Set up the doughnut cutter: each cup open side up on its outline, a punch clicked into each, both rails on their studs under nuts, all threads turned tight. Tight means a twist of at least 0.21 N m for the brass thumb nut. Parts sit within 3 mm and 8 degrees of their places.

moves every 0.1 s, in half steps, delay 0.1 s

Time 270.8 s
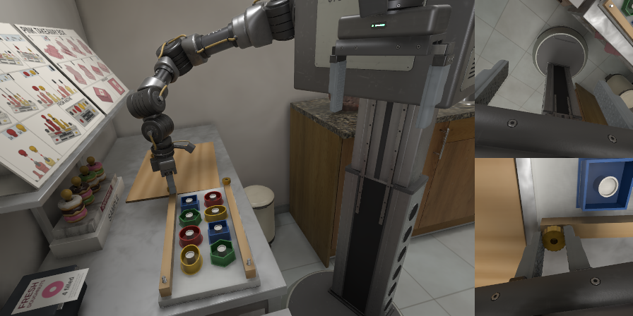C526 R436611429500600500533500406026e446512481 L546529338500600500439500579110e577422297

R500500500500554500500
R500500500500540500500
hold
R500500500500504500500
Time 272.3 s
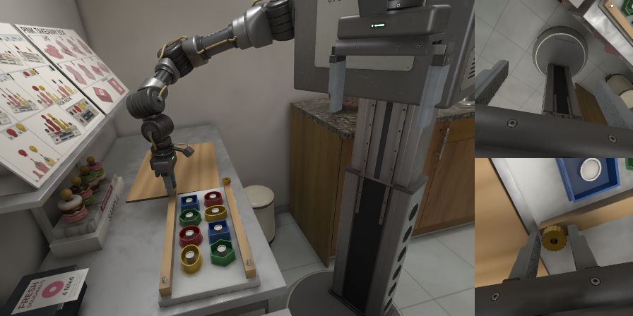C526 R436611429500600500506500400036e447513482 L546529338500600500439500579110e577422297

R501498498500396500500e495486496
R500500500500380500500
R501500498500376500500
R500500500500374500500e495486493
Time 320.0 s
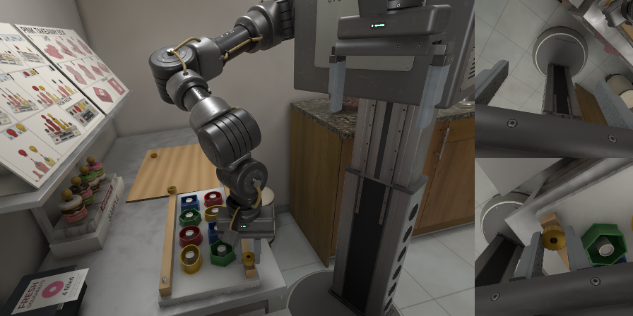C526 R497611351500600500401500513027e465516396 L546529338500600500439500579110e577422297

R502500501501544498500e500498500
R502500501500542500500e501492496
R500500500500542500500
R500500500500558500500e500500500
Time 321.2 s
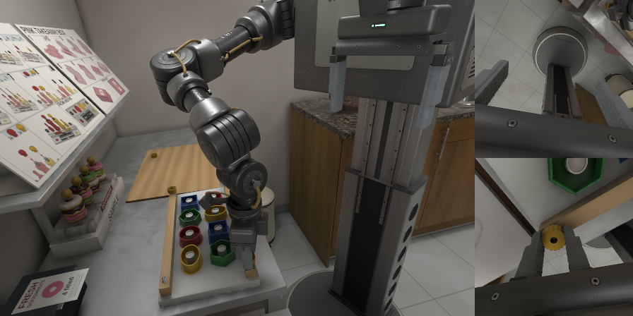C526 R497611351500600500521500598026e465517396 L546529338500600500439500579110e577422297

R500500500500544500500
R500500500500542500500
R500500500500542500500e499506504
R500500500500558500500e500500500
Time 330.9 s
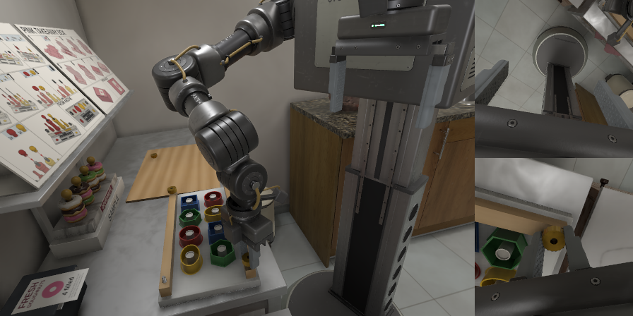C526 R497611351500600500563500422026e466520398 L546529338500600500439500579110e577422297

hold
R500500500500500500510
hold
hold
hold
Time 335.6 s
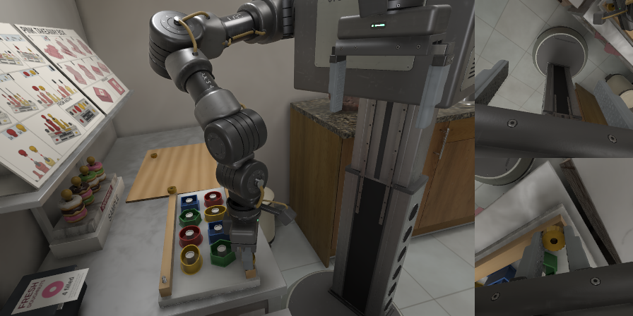C526 R497611351500600500483500402026e469501388 L546529338500600500439500579110e577422297

R499500502500612500500
R499500502500624500500
R500500503500626500500
R500500503500626500500
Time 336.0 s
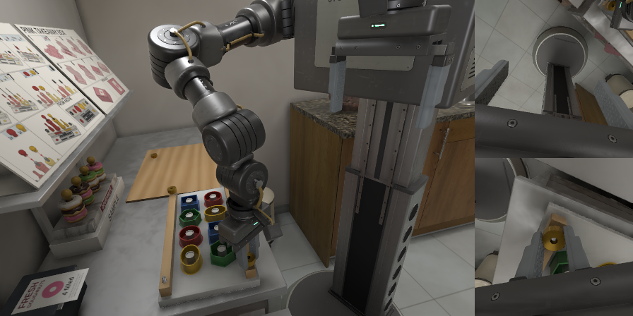C526 R497611351500600500424500434026e467507392 L546529338500600500439500579110e577422297

R500500503500626500500
R500500503500624500500
R502500501500624500500
R502500501500624500500e499520510
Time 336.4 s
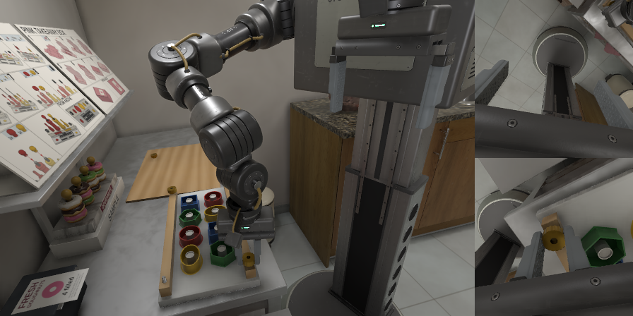C526 R497611351500600500401500511026e466514395 L546529338500600500439500579110e577422297

R502500501500624500500e499512507
R502500501500626500500e500498500
R502500501500626500500e499502502
R502500501500624500500e498494499
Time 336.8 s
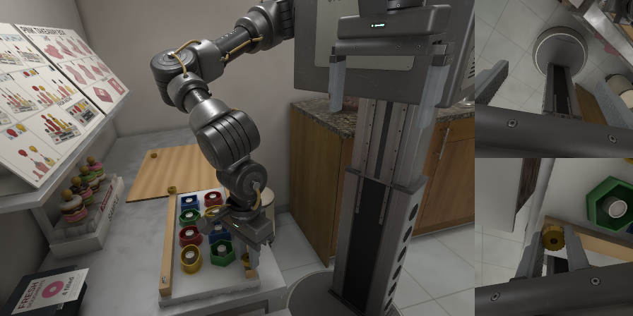C526 R497611351500600500441500581026e466517396 L546529338500600500439500579110e577422297

R502500501500626500500
R502500501500624500500e500500500
R502500501500626500500e500500500
R502500501500626500500e501492496
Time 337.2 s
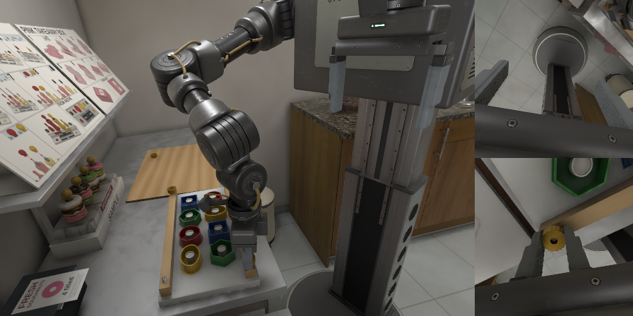C526 R497611351500600500519500598026e465518397 L546529338500600500439500579110e577422297

R502500501500628500500e500500500
R503500500500626500500e500500500
R503500500500626500500e502506501
R503500500500626500500e501500498
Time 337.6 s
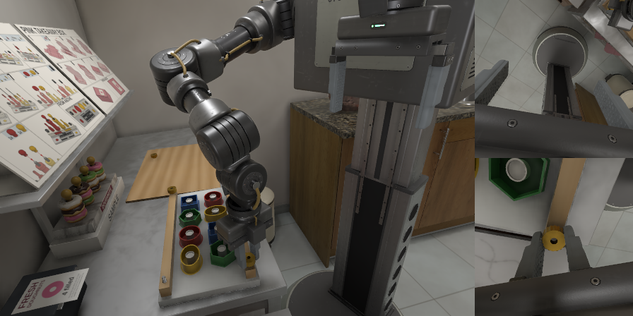C526 R497611351500600500585500552026e465517396 L546529338500600500439500579110e577422297

R501500498500626500500
R500500500500626500500e499520510
R500500500500620500500e499512507
R500500500500600500500e500500500
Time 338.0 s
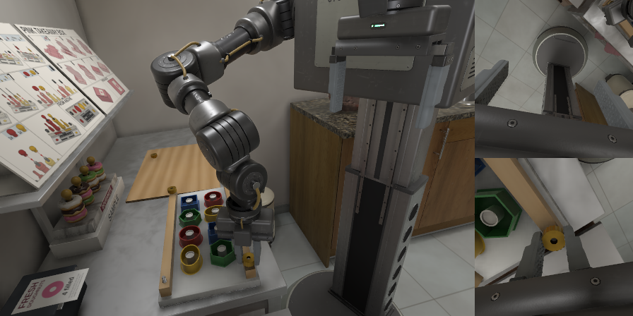C526 R497611351500600500596500472026e466519397 L546529338500600500439500579110e577422297

R500500500500576500500
R500500500500542500500
hold
hold
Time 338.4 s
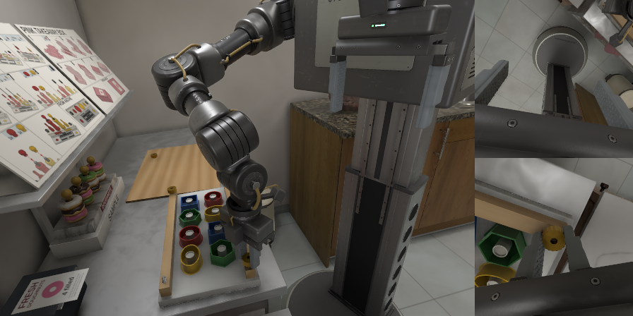C526 R497611351500600500568500427026e466520398 L546529338500600500439500579110e577422297

R500500500500500500510
hold
hold
hold
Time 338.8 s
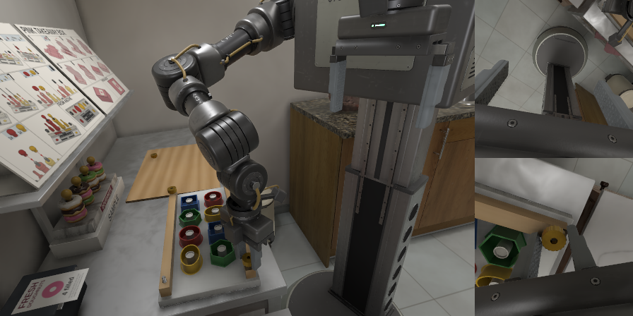C526 R497611351500600500568500426036e466520398 L546529338500600500439500579110e577422297

hold
R500500500500478500500
R500500500500446500500
R500500500500412500500e499474489
R500500500500392500500
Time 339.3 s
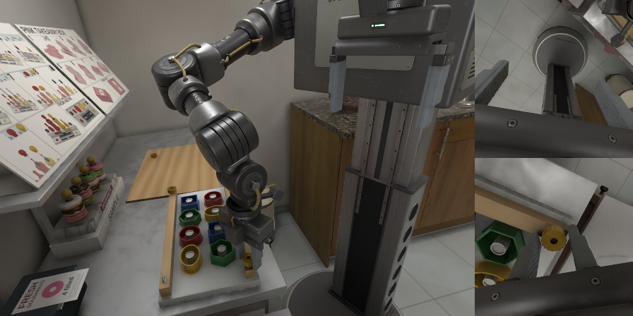C526 R497611351500600500578500437036e466519397 L546529338500600500439500579110e577422297

R502500501500380500500
R500498500500376500500e502468486
R500498500500374500500
R500500500500374500500e505462481
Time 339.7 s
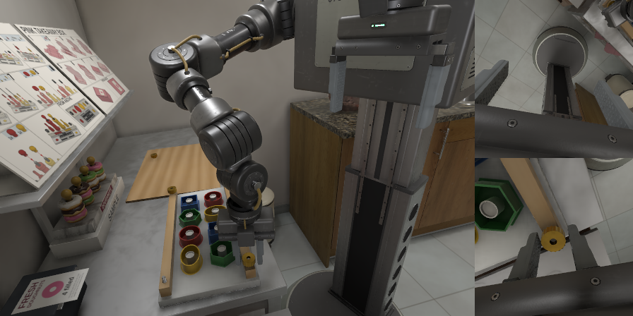C526 R497612351500600500600500507036e466513395 L546529338500600500439500579110e577422297

R502500501500372500500
R500500500500372500500
R500498500500374500500e510466482
R500500500500376500500e509474484
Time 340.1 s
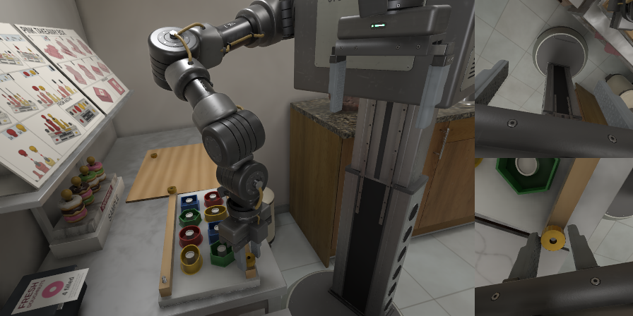C526 R497611352500600500561500579036e467507391 L546529338500600500439500579110e577422297

R500500500500374500500e505482491
R500500500500374500500e500498500
R500498500500374500500e501496498
R502500501500376500500e500498500
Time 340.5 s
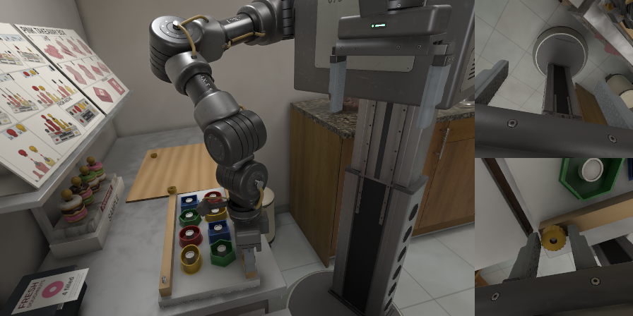C526 R497611351500600500483500599036e468503389 L546529338500600500439500579110e577422297

R500500500500374500500e499502502
R500498500500374500500
R500500500500374500500e500500500
R500500500500374500500e500500500
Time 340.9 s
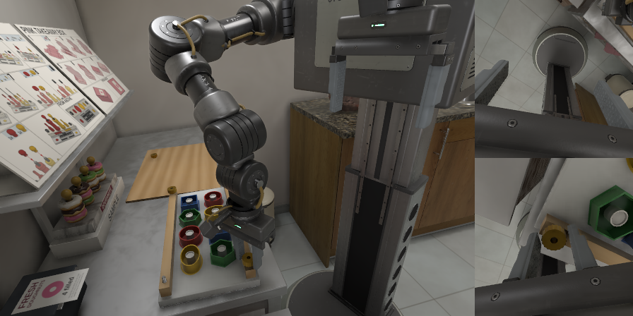C526 R497611351500600500416500554036e468503389 L546529338500600500439500579110e577422297

R500500500500376500500e499504502
R500500500500376500500e500502500
R502500501500384500500e499500502
R502500501500400500500e499504502
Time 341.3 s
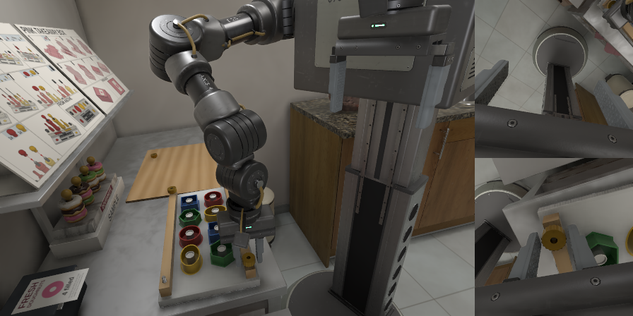C526 R497611351500600500403500475036e468503389 L546529338500600500439500579110e577422297

R500500500500432500500e496510507
R500500500500468500500
hold
R499500502500500500487
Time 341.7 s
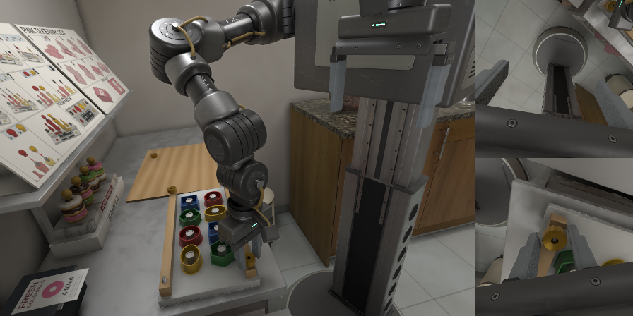C526 R497611351500600500426500432036e468504390 L546529338500600500439500579110e576422297

hold
hold
R500500500
hold
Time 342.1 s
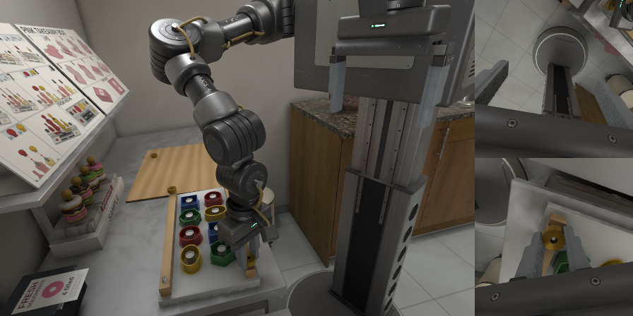C526 R497611351500600500426500432026e468504390 L546529338500600500439500579110e576422297

R502500501500522500500
R502500501500552500496
R502500501500586500500
R502500501500608500500
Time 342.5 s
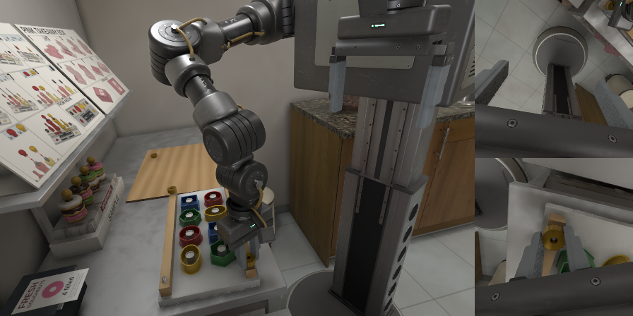C526 R497611351500600500418500443026e467505390 L546529338500600500439500579110e576422297

R502500501500622500500
R502500501500626500500
R500500500500624500500
R500500500498626499500e496530515
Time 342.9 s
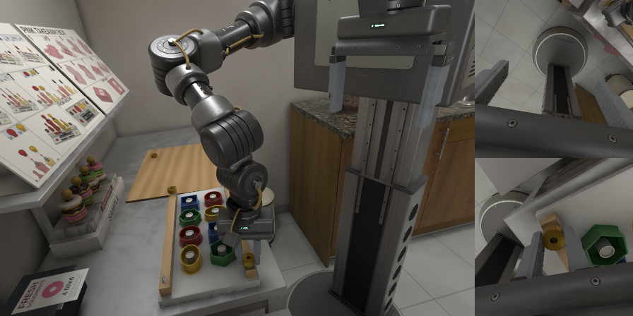C526 R497611351500600500401500515026e466512394 L546529338500600500439500579110e576422297

R500500500498626499500
R500500500500628500500e498516509
R500500500500626500500e500508503
R500500500500626500500e500500500
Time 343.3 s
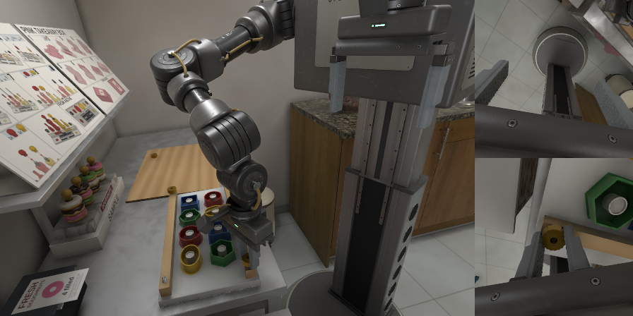C526 R497611351500600500444500583026e466517396 L546529338500600500439500579110e577422297

R500500500500626500500e500502500
R500500500500626500500e500502500
R500500500500628500500e500506503
R502500501500624500500e499498502
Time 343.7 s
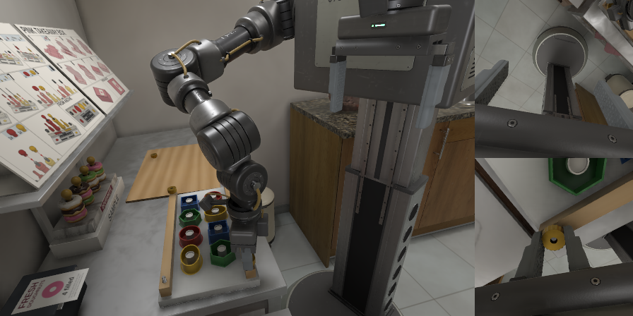C526 R497612351500600500524500597026e466517396 L546529338500600500439500579110e577422297

R502500501500624500500e499500502
R502500501500624500500e500494497
R502500501500628500500
R502500501500626500500e500498500
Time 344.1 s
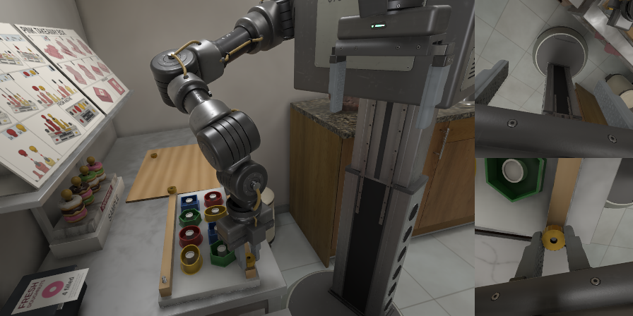C526 R497612351500600500588500548026e466517396 L546529338500600500439500579110e577422297

R502500501500626500500
R502500501500624500500e500512506
R502500501500614500500
R502500501500598500500
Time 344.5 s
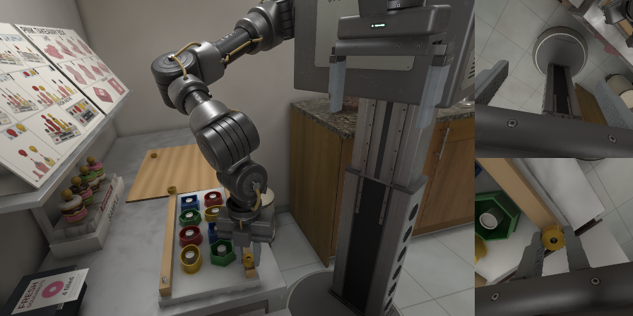C526 R497612351500600500594500467026e466519397 L546529338500600500439500579110e577422297

R502500501500566500500
R502500501500532500500
hold
hold
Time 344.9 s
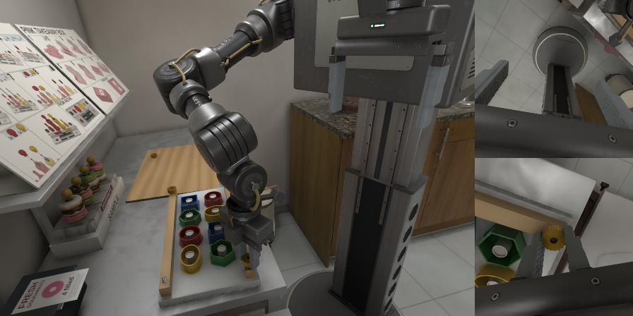C526 R497612351500600500569500427026e466522398 L546529338500600500439500579110e577422297

R502500501500500500510
hold
hold
hold
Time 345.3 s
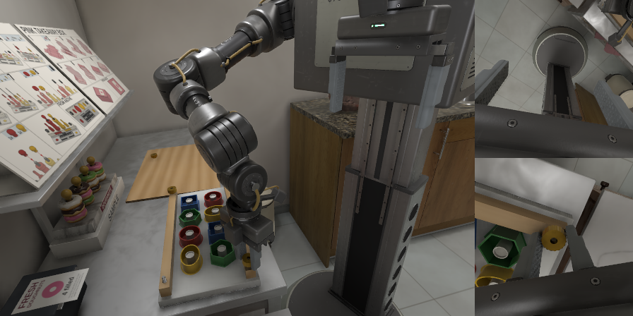C526 R497612351500600500568500427036e466522398 L546529338500600500439500579110e577422297

R500500500500498500500
R500500500500476500500
R500500500500446500500
R500500500500414500500e497472487
